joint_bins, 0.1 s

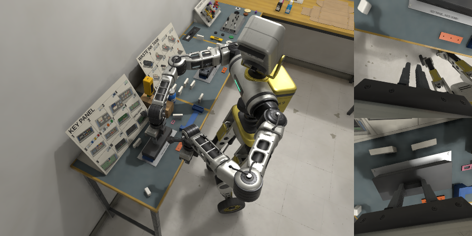R joints 82 4 -96 68 -95 81 -80, 484 23 913, 0 0 -100, -58 -81 0, 43. L joints 98 55 -106 123 89 -80 32, 360 200 972, -1 0 -100, -59 -81 0, 15. Torso joints 459. Base. Camera 519 721 1960, -12 -61 -78, -99 16 2

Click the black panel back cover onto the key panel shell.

126 127 127 126 127 127 127 76 128 128 128 127 128 128 128 35 128 128 128 128
